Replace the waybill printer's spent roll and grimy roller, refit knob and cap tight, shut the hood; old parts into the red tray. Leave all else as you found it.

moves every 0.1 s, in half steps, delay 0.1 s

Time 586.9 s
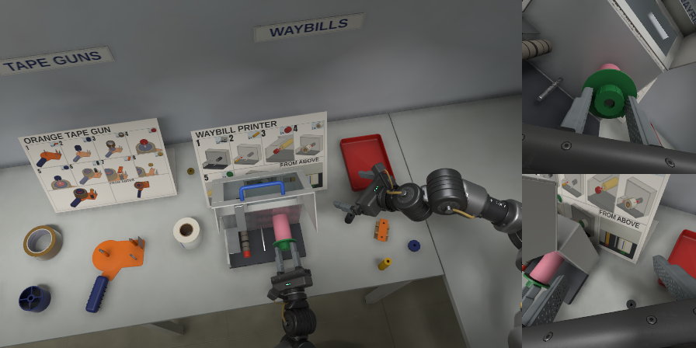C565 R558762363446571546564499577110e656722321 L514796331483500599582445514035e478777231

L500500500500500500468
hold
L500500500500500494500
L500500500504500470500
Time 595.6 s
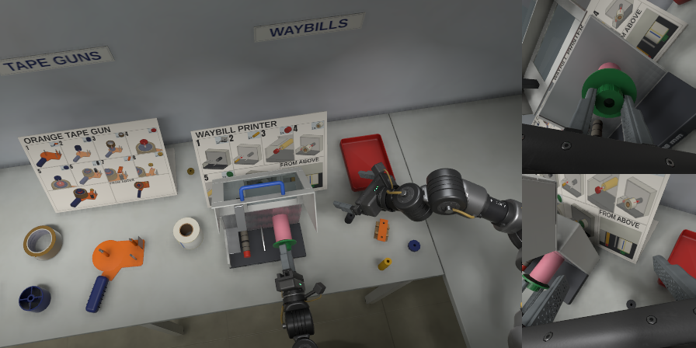C565 R558762363446571546564499577110e656722321 L514796330483500598544589507032e509789201

L503498499510500453500
hold
hold
hold
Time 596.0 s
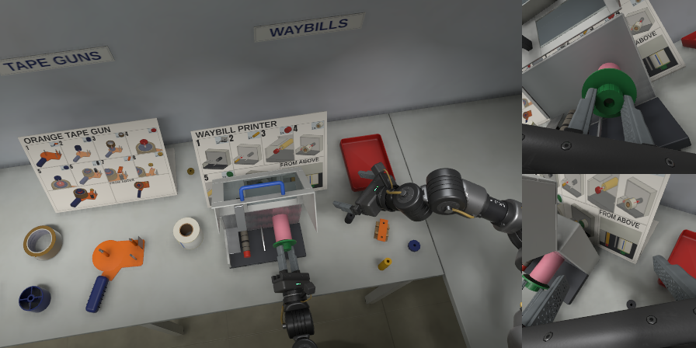C565 R558762363446571546564499577110e656722321 L514796330483501599575565513032e510789201

L502498501502500501512
L502498501500500506500
L502498501496500530500
L500500500490500558500
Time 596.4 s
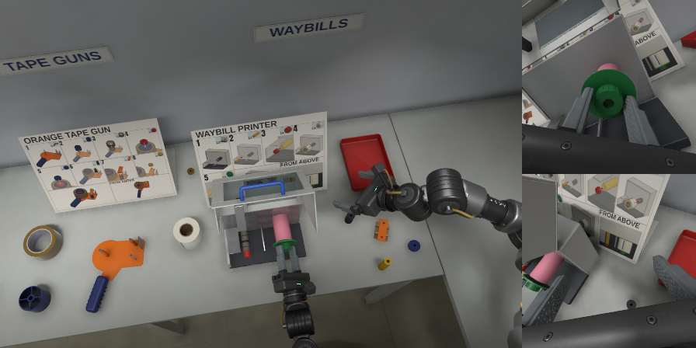C565 R558762363446571546564499577110e656722321 L514796330483500599573568512045e510789201

L497500501486500588500e459500515
L497500501481500608500
L498502499480500618500
L500500500479500622500e455496525
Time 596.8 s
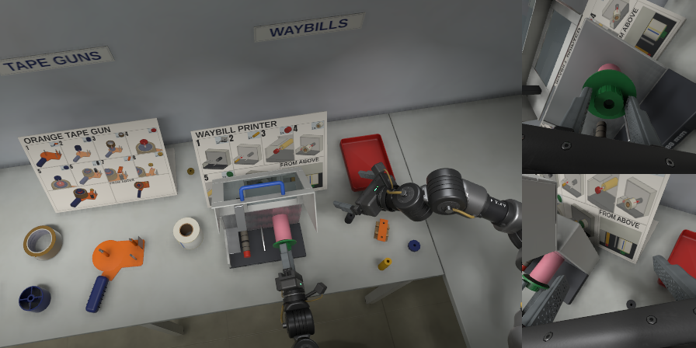C565 R558762363446571546564499577110e656722321 L514796330483500599518598503044e503789204

L500498500479500622500
L500500500478500622500
L500502500479500620500e460492528
L500500500480500622500
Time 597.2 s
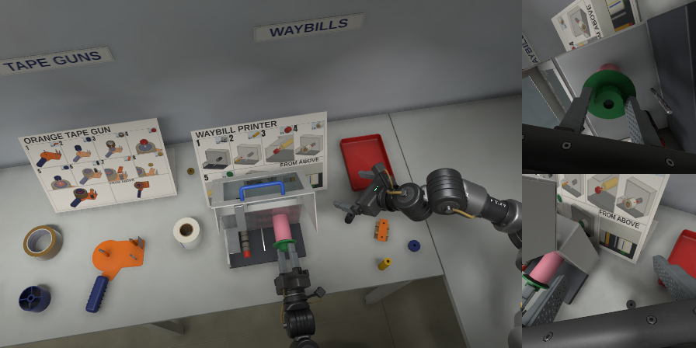C565 R558762363446571546564499577110e656722321 L514796330483500599437577489044e495788208

L500500500478500622500
L500500500479500620500e468486531
L500498500479500620500
L500500500479500620500
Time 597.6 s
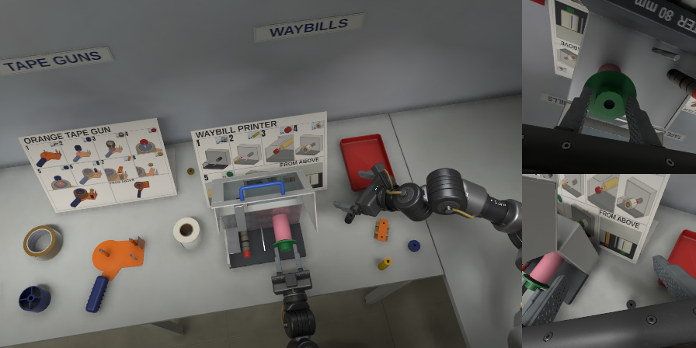C565 R558762363446571546564499577110e656722321 L514796330483500599401501483044e488786214

L500502500479500620500e476484532
L500500500479500620500
L500498500480500622500
L500500500480500622500e482484534
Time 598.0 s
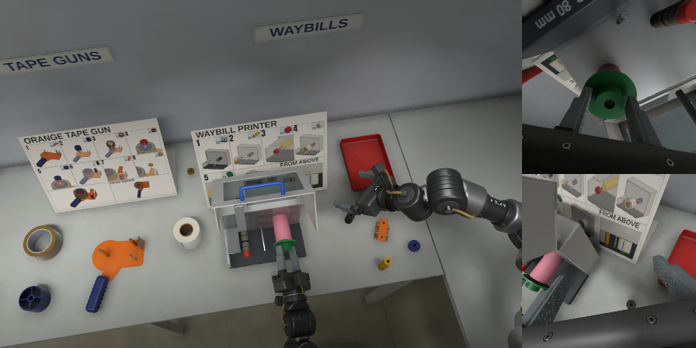C565 R558762363446571546564499577110e656722321 L514796330483500599435425489044e482783221

L500500500479500620500
L500500500479498620500
L500500500479500620500
L500500500480500618500
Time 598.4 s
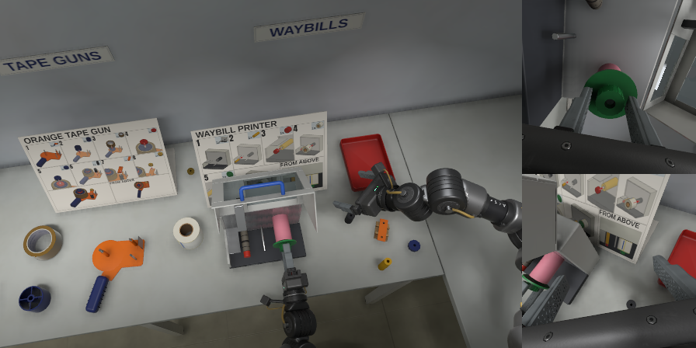C565 R558762363446571546564499577110e656722321 L514796330483500599515401503044e479780227

L500500500483500602500e496492511
L500500500487500580460e505502498
L500500500492500546460
L500500500496500518460
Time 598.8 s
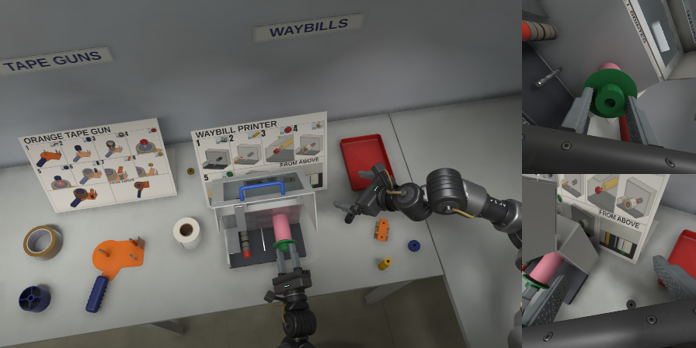C565 R558762363446571546564499577110e656722321 L514796330483500599572431512035e478778229

L500500500499500504490
L500500500502500494490
L500500500504500470490
L500500500510500442500
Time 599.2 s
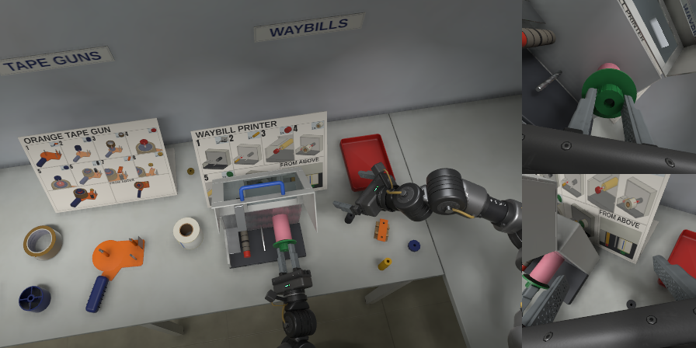C565 R558762363446571546564499577110e656722321 L514796330483500599572432512033e478778229

L499500497516500412500
L499500497518500390500
L499500497521500380500
L499502497521500380500e519518471
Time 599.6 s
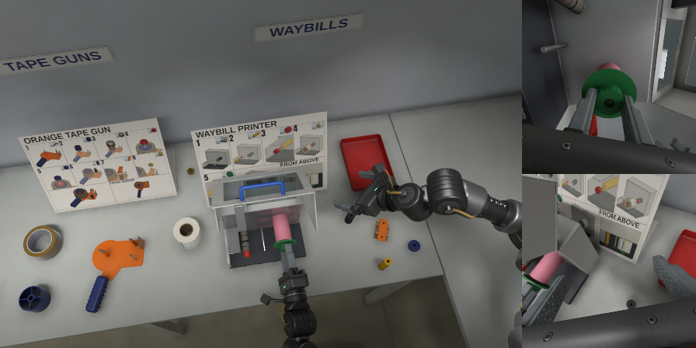C565 R558762363446571546564499577110e656722321 L514796330483500599516401503033e480781224

L499502497521500380500
L499502497520500378500
L499502497520500378500
L499502497521500380500e528514469
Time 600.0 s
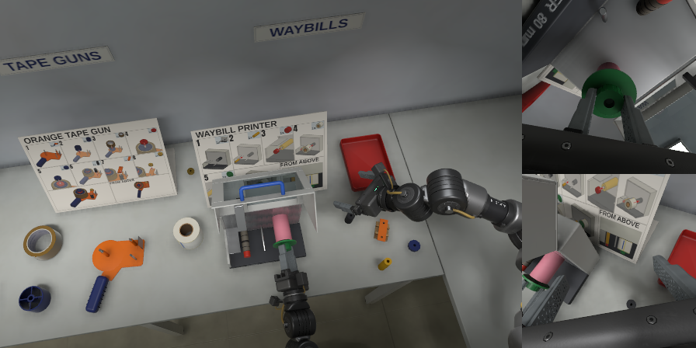C565 R558762363446571546564499577110e656722321 L514796330483500599437423489033e485785218

L499502496520500378500
L499502496520500378500
L501502496520500378500e534512470
L501502496522500378500
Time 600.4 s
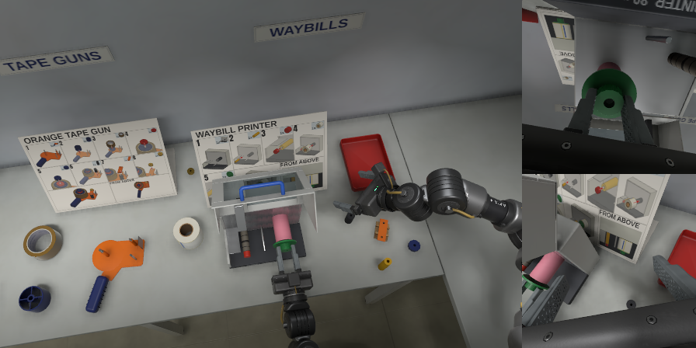C565 R558762363446571546564499577110e656722321 L514796330483500599401499483033e491787211

L501502496522500378500
L501502496520500378500
L501502496521500380500e539504473
L502502494521500380500
